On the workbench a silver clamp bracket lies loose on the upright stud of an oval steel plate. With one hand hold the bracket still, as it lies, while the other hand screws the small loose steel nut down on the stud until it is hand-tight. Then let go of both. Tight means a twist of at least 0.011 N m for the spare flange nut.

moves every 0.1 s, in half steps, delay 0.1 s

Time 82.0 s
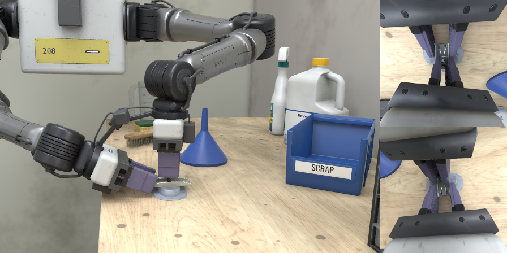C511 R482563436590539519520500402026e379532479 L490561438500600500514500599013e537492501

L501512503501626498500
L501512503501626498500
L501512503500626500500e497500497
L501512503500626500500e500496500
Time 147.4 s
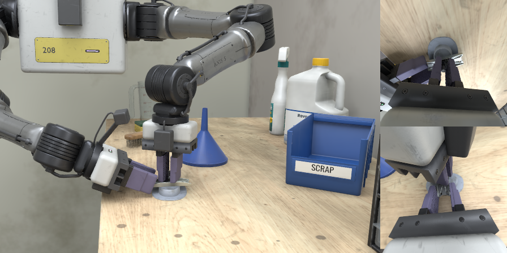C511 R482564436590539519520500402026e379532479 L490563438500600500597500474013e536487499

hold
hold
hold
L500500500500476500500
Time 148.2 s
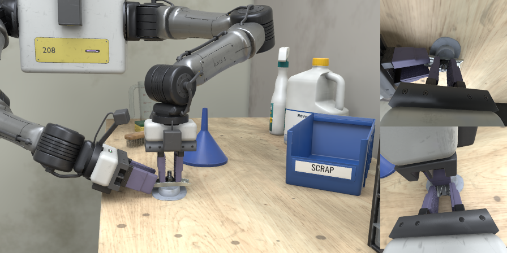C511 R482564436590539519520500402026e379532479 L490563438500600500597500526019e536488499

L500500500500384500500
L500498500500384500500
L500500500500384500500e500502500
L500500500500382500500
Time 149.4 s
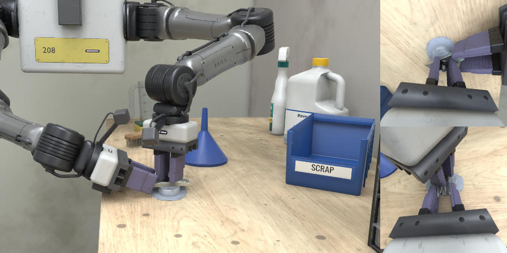C511 R482564436590539519520500402026e379532479 L490563438500600500407500536019e536489500

L500500500500384500500e500502500
L500500500500384500500
L500500500500384500500e499498497
L500500500500408500500
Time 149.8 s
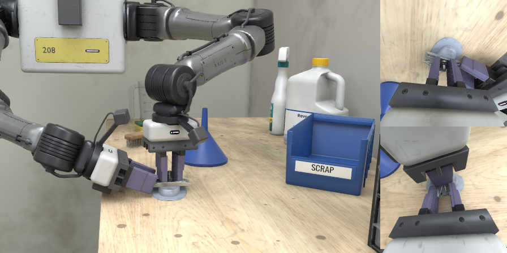C511 R482564436590539519520500402026e379532479 L490563438500600500411500455019e536490500

L500500500500454500500
hold
L500500500500498500500
hold
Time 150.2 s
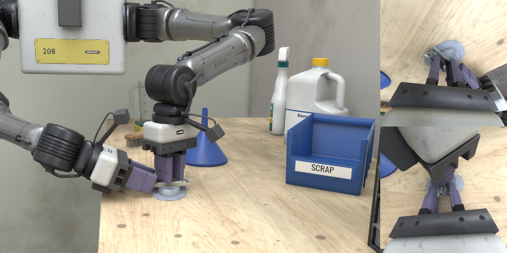C511 R482564436590539519520500402026e378532479 L490563438500600500429500430019e536490500

hold
hold
L500500500500502500495
hold
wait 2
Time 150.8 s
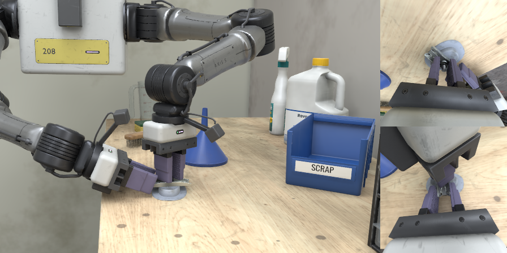C511 R482564436590539519520500402026e378532479 L490563438500600500429500430019e536490500

L500500500500500500495
L500500500500500500496
hold
L500500500500500500496
L500504500500508500500
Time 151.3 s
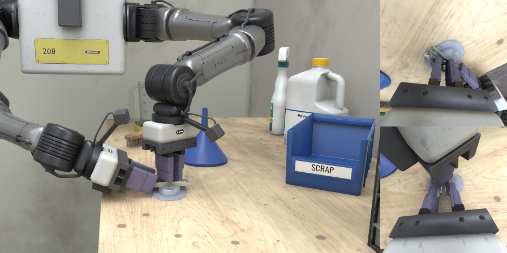C511 R482564436590539519520500402026e378532479 L490563438500600500429500430013e536490500

L499510502500524500500
L500512504500554500505
L500512504500590500500
L500512504500616500500e497498497
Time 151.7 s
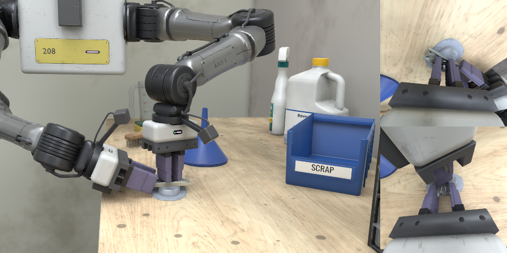C511 R482563436590539519520500402026e378532479 L490563438500600500413500451013e536490500

L500512504500624500500e497496497
L500512504501626498500e497496497
L500512504501626498500
L500512504500628500500
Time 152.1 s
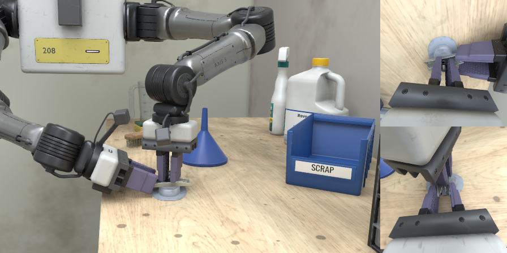C511 R482564436590539519520500402026e379532479 L490563438500600499407500536013e536489500

L500512504502626501500
L500512504501626498500e497498497
L498512504501626498500e494496493
L498512506500626500500e497498497
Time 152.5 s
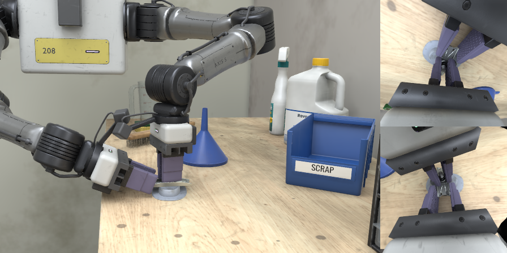C511 R482563436590539519520500402026e379532479 L490563438500600499470501595013e536489500

L500512506502626501500e497502497
L500512504501626498500e498504499
L500512504501626498500e498506499
L500512504500626500500e497502497
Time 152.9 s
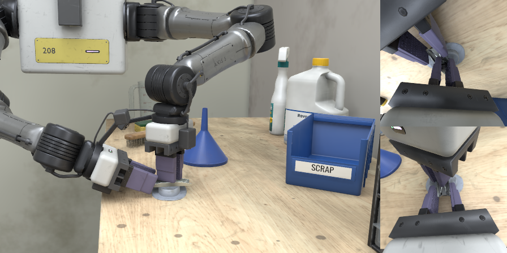C511 R482563436590539519520500402026e379532479 L490563438500600500556500583013e536488499

L500512504502626501500e500500500
L500512504501628498500e497500497
L500512504501626498500e498504499
L500510504500600500500e497502497
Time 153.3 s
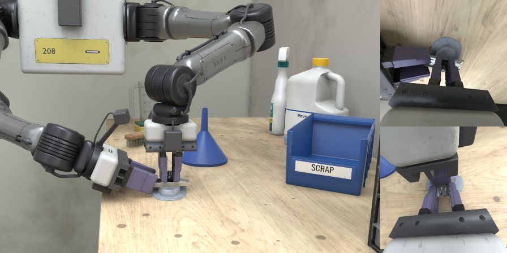C511 R482563436590539519520500402026e378532479 L490563438500600500600500508013e536487499

L501504503502552501500e500500500
L500502500
L500502500500502500500
hold
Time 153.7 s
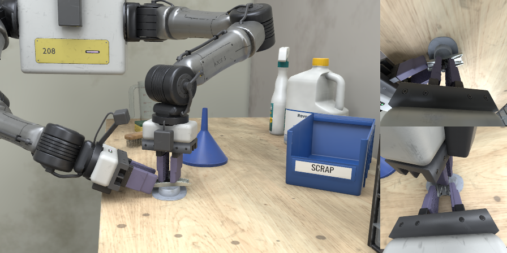C511 R482564436590539519520500402026e378532479 L490563438500600500597500474013e535487499

hold
L500502500500500500510
L500502500500500500506
hold
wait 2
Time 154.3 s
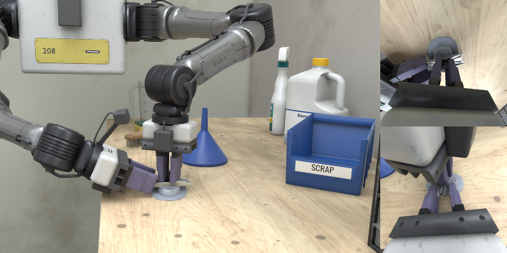C511 R482563436590539519520500402026e378532479 L490563438500600500597500474013e535487499

L500500500
L500500500500476500500
L500498500500430500500
L500498500500396500500e500500500
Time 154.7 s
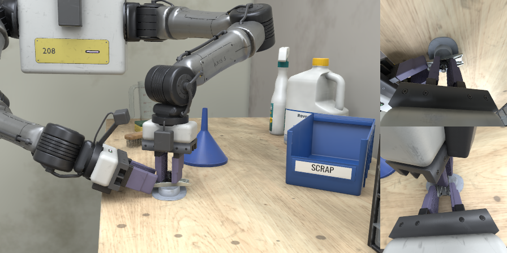C511 R482564436590539519520500402026e378532479 L490563438500600500598500480019e535487499

L500498500500386500500
L500500500500384500500
L500500500500384500500e500502500
L500500500500384500500
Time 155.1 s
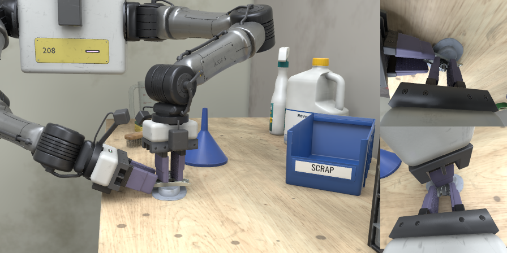C511 R482563436590539519520500402026e379532479 L490563438500600500584500554019e536488499

L500500500500384500500e500498500
L502502501500384500500
L500500500500384500500
L500500500500382500500e500502500
